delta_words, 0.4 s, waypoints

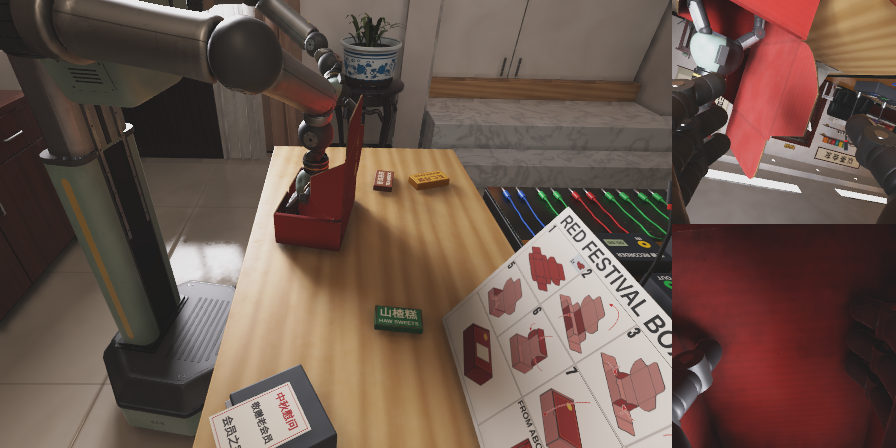R -37 567 802, -1 100 1, -98 -1 19, 85, tips 0 -52 145, 23 51 147, 0 51 147, -23 51 147. L 26 403 1078, 15 41 -90, 92 26 28, 80, tips 0 52 145, 23 -45 146, 0 -46 146, -23 -45 146. Base. Camera 586, 1 58 81, 100 -3 0

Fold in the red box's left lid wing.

R down 2 near 1 tipright 1 close 1t500500501i500500500m500500500r500500499 L right 28 up 5 away 9 tipnear 8 ccw 2 tipright 11 close 16t500491500i500508500m500508500r500508500 B500500500
